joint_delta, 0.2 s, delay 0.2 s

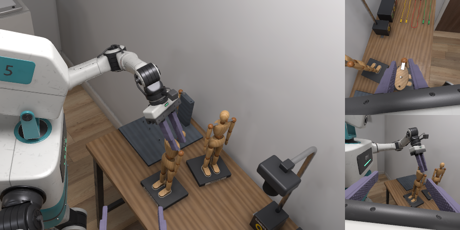R joints 19 69 22 105 -31 90 -43, 335 -264 444, 6 98 -21, 100 -6 -3, 128. L joints 92 33 -62 106 -97 88 28, 509 44 331, 41 -39 -83, -69 -73 0, 33. Torso joints 321. Base. Camera 270 -758 1346, 17 67 -73, 99 -13 11

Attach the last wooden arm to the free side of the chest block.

L457645555527556487382504 B500500500
